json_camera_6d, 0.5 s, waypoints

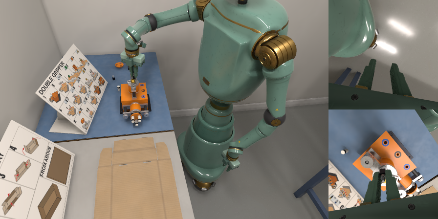R -159 -185 1078, -4 70 71, 93 28 -23, 11. L 390 362 1282, -3 70 71, 40 66 -63, 30. Base. Camera 1638, 3 -70 -71
{"right": {"position": [-0.159, -0.185, 1.078], "rotation": [0.357, -0.656, 0.665, 0.934, 0.278, -0.226], "gripper": 0.011}, "left": {"position": [0.390, 0.362, 1.282], "rotation": [0.917, -0.264, 0.300, 0.398, 0.663, -0.633], "gripper": 0.030}, "base": [0.000, 0.000, 0.000]}

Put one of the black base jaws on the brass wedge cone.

{"right": {"position": [-0.158, -0.184, 1.079], "rotation": [0.345, -0.657, 0.671, 0.938, 0.274, -0.213], "gripper": 0.000}, "left": {"position": [0.390, 0.362, 1.283], "rotation": [0.917, -0.264, 0.300, 0.398, 0.663, -0.633], "gripper": 0.030}, "base": [0.000, 0.001, -0.001]}
